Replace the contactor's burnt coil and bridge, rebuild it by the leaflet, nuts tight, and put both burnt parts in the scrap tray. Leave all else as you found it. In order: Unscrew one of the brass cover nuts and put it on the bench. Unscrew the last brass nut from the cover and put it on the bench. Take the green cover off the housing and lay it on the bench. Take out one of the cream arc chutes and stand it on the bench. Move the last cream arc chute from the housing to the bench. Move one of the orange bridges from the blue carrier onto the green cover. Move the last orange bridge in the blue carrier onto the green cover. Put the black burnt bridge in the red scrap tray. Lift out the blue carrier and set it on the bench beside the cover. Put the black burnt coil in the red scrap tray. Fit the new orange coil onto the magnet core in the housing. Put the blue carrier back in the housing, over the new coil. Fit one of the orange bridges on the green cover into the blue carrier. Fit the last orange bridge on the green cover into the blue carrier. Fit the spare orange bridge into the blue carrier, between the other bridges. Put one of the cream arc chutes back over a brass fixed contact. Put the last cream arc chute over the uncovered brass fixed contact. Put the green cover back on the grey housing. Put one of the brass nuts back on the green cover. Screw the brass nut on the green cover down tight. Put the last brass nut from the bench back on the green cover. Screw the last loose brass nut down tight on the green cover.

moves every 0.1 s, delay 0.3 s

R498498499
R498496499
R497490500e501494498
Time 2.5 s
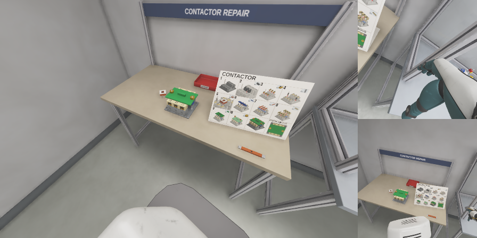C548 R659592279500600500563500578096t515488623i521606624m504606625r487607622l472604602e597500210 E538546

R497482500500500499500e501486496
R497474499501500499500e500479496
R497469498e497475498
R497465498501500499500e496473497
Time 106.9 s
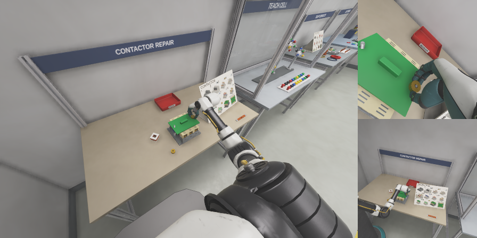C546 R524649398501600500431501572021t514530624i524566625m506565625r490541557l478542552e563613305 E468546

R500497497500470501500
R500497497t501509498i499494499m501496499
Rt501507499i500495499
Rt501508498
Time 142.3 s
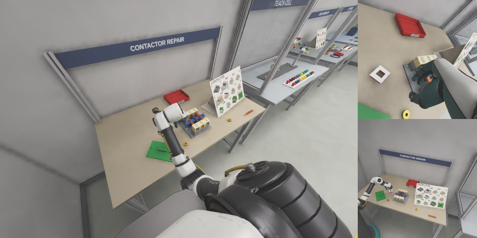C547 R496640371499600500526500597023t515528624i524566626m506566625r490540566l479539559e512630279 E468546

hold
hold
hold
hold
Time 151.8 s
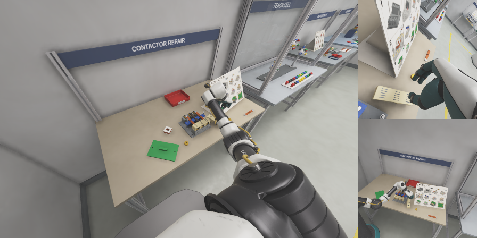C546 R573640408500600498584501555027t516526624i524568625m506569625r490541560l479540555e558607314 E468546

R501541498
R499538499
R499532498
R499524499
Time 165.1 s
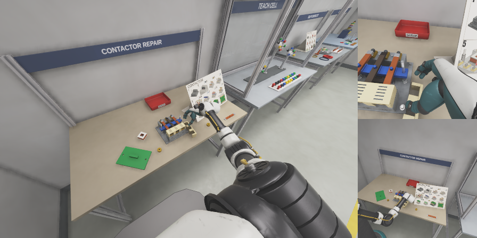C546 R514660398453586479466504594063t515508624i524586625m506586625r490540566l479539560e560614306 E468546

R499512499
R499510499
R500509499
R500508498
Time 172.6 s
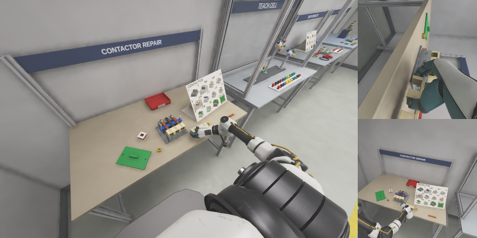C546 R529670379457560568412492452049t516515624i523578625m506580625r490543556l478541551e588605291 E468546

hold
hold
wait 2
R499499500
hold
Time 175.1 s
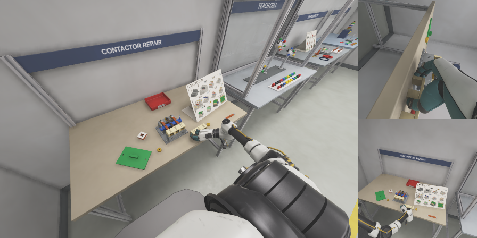C546 R529674379452552570415493447051t515513624i523579625m506580626r490543556l478541551e584609291 E468546

Rt500497500r500499504l501498505
hold
Rt500501500r500499505
Rl500500502
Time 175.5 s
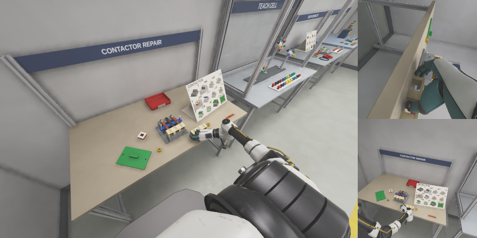C546 R529675379452552570415493447063t515507624i524585625m506586625r490541559l479539553e584609291 E468546

Rr500499505
Rr500500502l500500502
R501497498
R503496495l500500502
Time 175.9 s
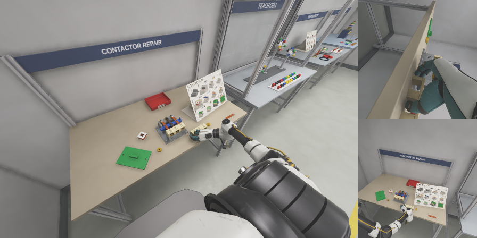C546 R529675379452552570415493447063t515508624i524586625m506586625r490540565l479539557e584609291 E468546

R504495492
R505495491
R505491491
R505486492
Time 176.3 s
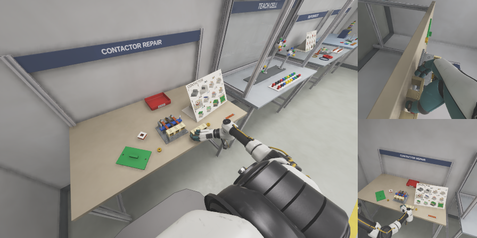C546 R530674378452552570415493447063t515508624i524586625m506586625r490540566l478539559e585608291 E468546

R504481493
R503479494
R502483495
R500490497
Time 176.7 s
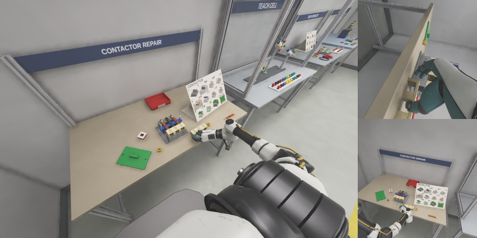C546 R532670375452552570415494447063t515508624i524586625m506586625r490540566l478539560e591603289 E468546

hold
hold
hold
R499496502496501500500t500505500i500495500m500495500
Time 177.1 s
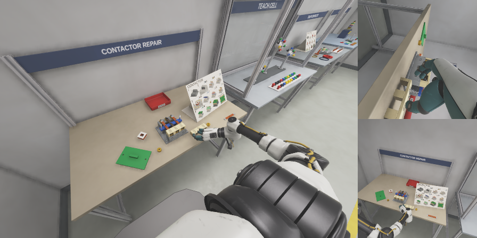C546 R533665373452552570415493447063t515508624i524586625m506586625r490540566l478539560e596596290 E468546

R498493505492502499500
R498490508488504498500t500505500i500495500m500495500
R498489508485505498500t500506500i500497500m500497499
R499489508484506498500t501524496i499488499m500489497r500501498l501500498
R499489508484507498500t500507499i500496499m500496499r500500499l501500500
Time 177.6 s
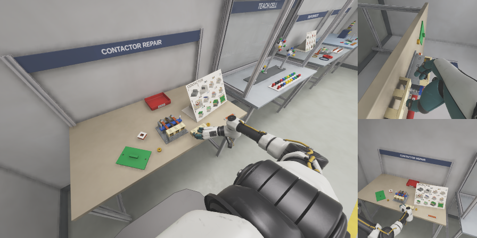C546 R533664374454557567414490449055t515512624i524581625m506582625r490540566l478539560e596596291 E468546

R500489508485508497500t500494500i500502500m500502501r500500501
R501488508485508497500t499487502i501506501l500500501
R501488507485509497500
R501488507486510496500
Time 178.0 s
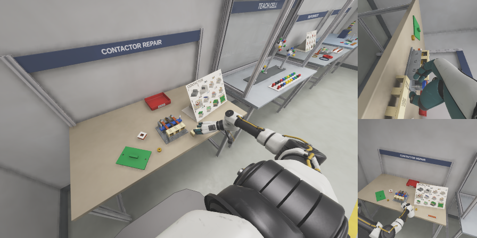C546 R534661377461572557410482460034t516526623i523574625m506575624r490540565l479539559e595594293 E468546

R501489506486510496500
R501489506487511497500
R501489506487512497500
R502489506487513496500
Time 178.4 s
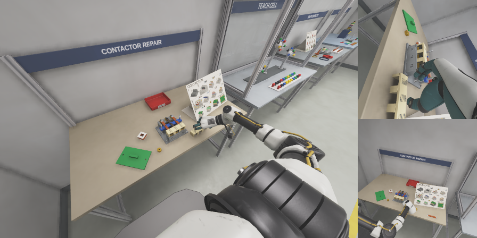C546 R535657380471584545405480476049t515515625i524579626m506579625r490540566l479539560e595592296 E468546

R502489506488513496500
R502490505489514496500
R501490505489515497500
R501489506490515497500
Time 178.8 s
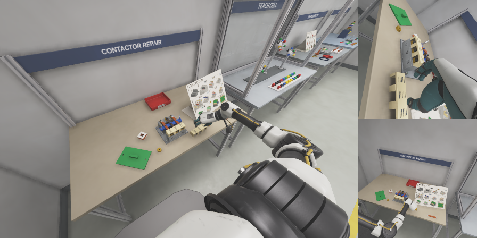C546 R536654382481593533402482495049t515514625i524579626m506579625r490540566l479539560e594592297 E468546

R501489506491516497500
R501490505491516497500
R501490504492516498500
R501491505492516498500
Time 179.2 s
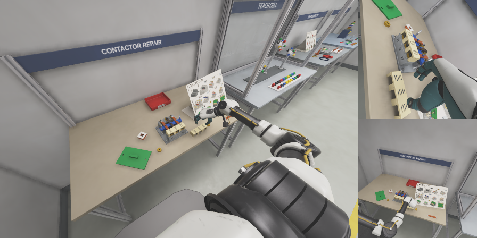C546 R538650384491597521402487518049t515514625i524579626m506579625r490540566l479539560e593592299 E468546

R501491505493517498500
R500491505494517498500
R500491505495517499500
R500491504496518499500
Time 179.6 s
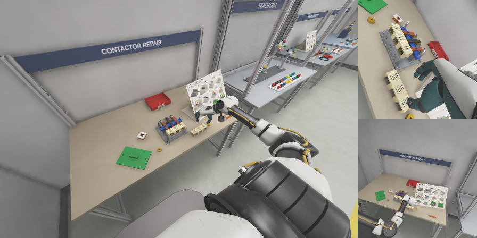C546 R539647386497599511409493540049t515514625i524579626m506579625r490540566l479539560e592592299 E468546

R500491504496518500500
R500491504497518500500
R500492505497518501500
R499492504498518501500
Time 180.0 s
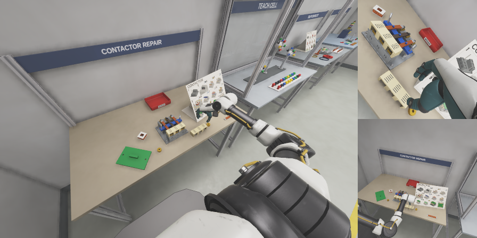C546 R540644388501600504421498562049t515514625i524579626m506579625r490540566l479539560e591594299 E468546

R499493503499516501500
R499494502500512500500
R499496501500507500500
hold
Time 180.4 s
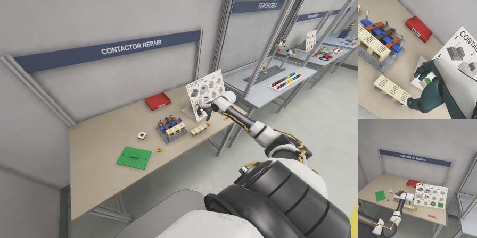C546 R540641390500600500439500579049t515514625i524579626m506579625r490540566l479539560e590596299 E468546

hold
B500501500
B502508500
B506520500
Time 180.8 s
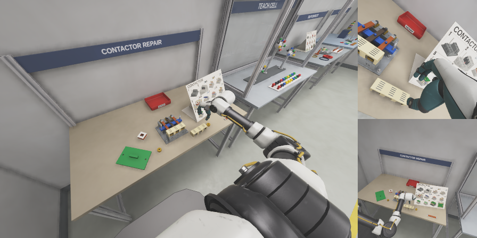C546 R540640391499600500446500584049t515514625i524579626m506579625r490540566l479539560e590597299 E468546

B511535501
B515547501
B518556502
B518558502
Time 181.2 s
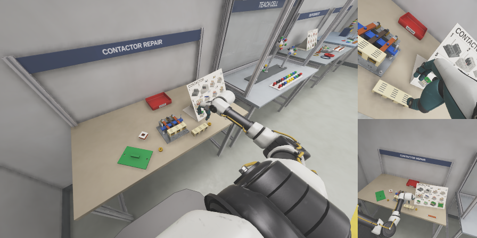C546 R538641390499600500446499584049t515514625i524579626m506579625r490540566l479539560e588597298 E468546

B517557501
B515550501
B512538501
B508525501
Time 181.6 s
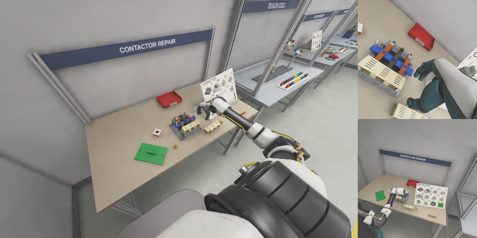C546 R539640390500600500446500584049t515514625i524579626m506579625r490540566l479539560e594597299 E469546

hold
hold
hold
hold
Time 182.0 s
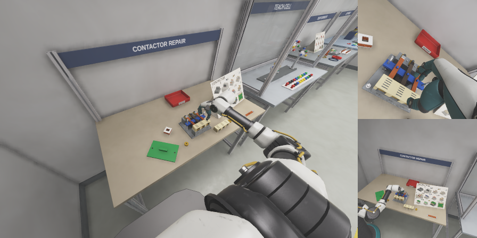C546 R542640391500600500446500584049t515514625i524579626m506579625r490540566l479539560e593597300 E469546

hold
hold
hold
hold
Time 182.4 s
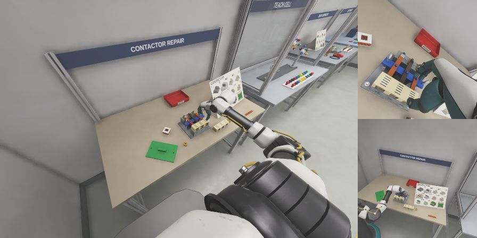C546 R540641391499600500446499584049t515514625i524579626m506579625r490540566l479539560e588597298 E468546

hold
hold
R499499498
R495500494
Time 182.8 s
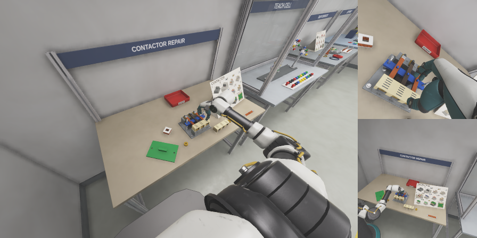C546 R540640391500600500446500584049t515514625i524579626m506579625r490540566l479539560e590597299 E469546

R492502490
R493507491
R496510494
R499508498
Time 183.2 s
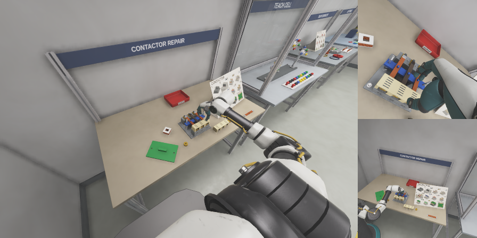C546 R539641389499600500446500584049t515514625i524579626m506579625r490540566l479539560e590597298 E468546

R499502499
hold
hold
hold
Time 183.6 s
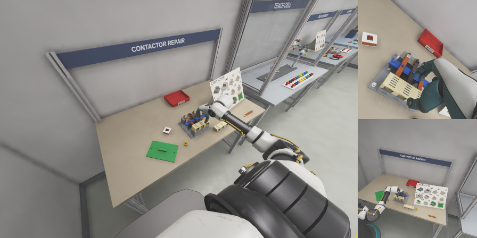C546 R538644388499600500446500584049t515514625i524579626m506579625r490540566l479539560e589600297 E468546

R499508499500500499500
R498517499
R498521499
R499518499
R499514500
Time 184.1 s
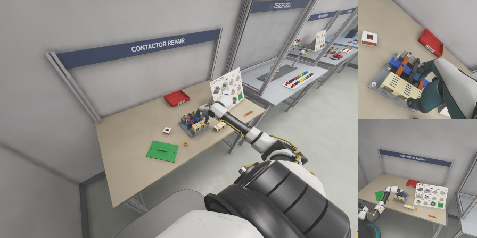C546 R538647388500600500446500584049t515514625i524579626m506579625r490540566l479539560e589601296 E468546

R499510499
R499504499
hold
hold
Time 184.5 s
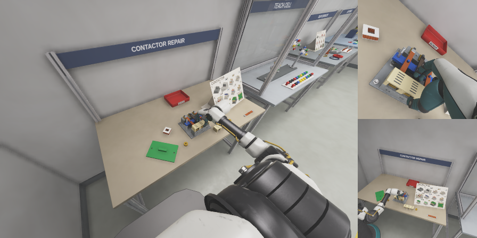C546 R538654388500600500446500584049t515514625i524579626m506579625r490540566l479539560e584607294 E468546

Rt500507500i500495500m500495500
hold
Rt500506500i500494500m500495500
Rt500505500i500494500m500495500
Rt500501500i500499500m501500500
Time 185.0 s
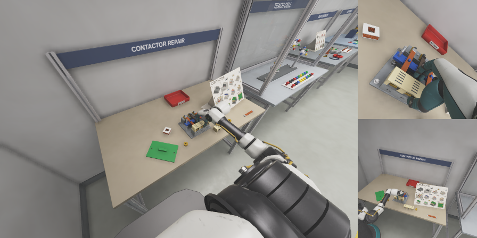C546 R538655388500600500446500584044t515518625i524577626m506577625r490540566l479539560e583608294 E468546

Rt501517496i499492498m500493498r500500498l500500499
Rt504537485i498482494m499483493r500500497l500500497
Rt506548476i497475491m499477490l501500497
Rt505542480i497477492m499479491r500500497
Rt505541482i497476493m499479492r500500497l501501497
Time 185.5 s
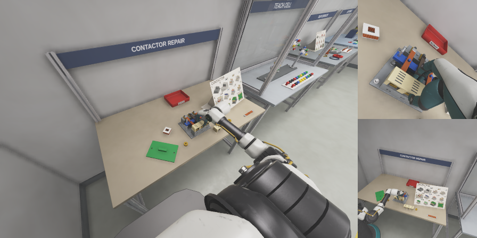C546 R538655388500600500446500584033t515524624i524572625m506572625r490540565l479539559e583608294 E468546

Rt504535486i498480495m500482494r500500497
Rt503529490i499484496m500486496r500500497l500500498
Rt502521494i499488497m500490497r500500497l500500498
R499495500t501514496i499491498m500493498l500500498
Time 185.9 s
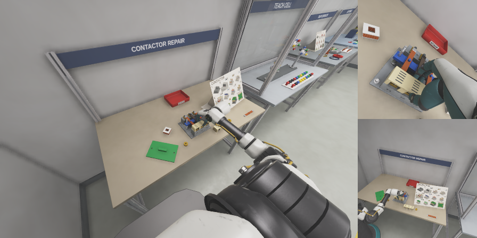C546 R538655388500600500446500584031t515525624i523571625m505571625r490540561l479540555e583608294 E468546

R499491500t501510498i499493499m500495499r500501497l500501498
R499486500t501508498i500495499m500496499
R499485499t501510498i500494499m500495499l500501499
R499483498t501517496i499491498m500492498r499502500
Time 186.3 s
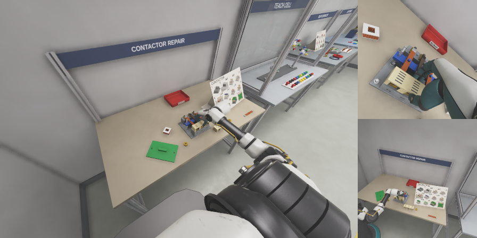C546 R538654388500600500446500584033t515524624i523571625m506572625r491540558l479540553e584608294 E468546

R499483498t502526493i498487497m500488496r499502500l500501500
R499487499t502527492i498486497
Rm499487496r500501499
Rt502524493m499488496
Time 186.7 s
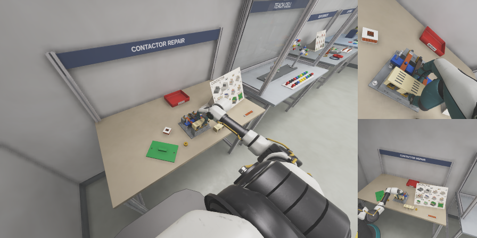C546 R538649388500600500446500584033t515523624i524571625m506571625r490542557l478541551e586604295 E468546

Rt502522494i499488497m499489496l500500499
Rt502519495i499490497m500491497
R499491499t502516496i499492498m500493498
R498479499t502514497
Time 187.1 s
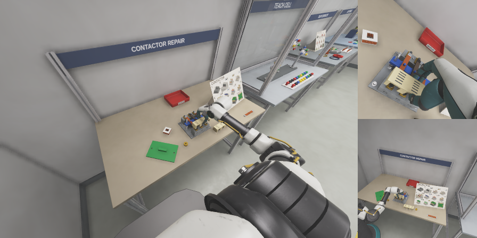C546 R538647388500600500446500584032t514524624i523571626m506571625r490543556l478542551e587602296 E468546

R489471503t502516496i499491498
R473473510t501518495i499490498m500492497
R457482516500501500500m500491497
R448491520t501520495i499489498
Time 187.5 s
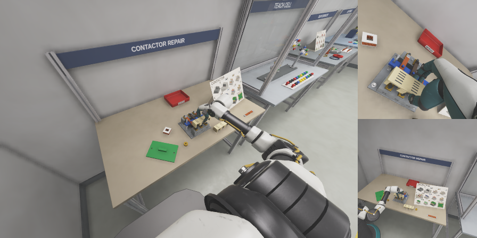C546 R537642388500600500446500584033t515523624i523571625m506571625r490543556l478542551e589600297 E469546

R444497521t502523494i499488498m499489497
R444498521501500500500i499488497
R445498521t502522494m500490497
R446497520t502519495i499490497m500491497
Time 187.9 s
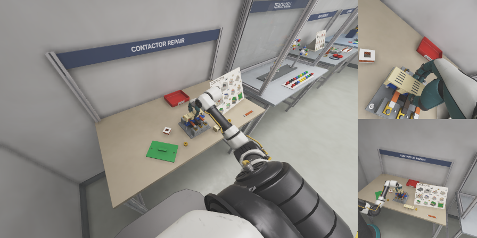C546 R521637395500600500447500585033t514523624i523571625m506571625r490543556l478542551e568612304 E468546

R447498519t502516496i499492498m500493497
R446500520t502515497m500493498
R453509518t502516496
R463521513t502520495i499490498m499491497
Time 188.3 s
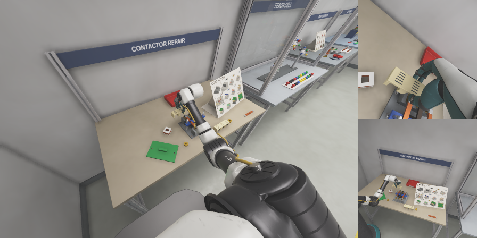C546 R500637403500600500447500585033t514523624i524571625m506571625r490543556l478542551e538616311 E468546

R479534507
R491540502502501500500
R500542500
R501542498
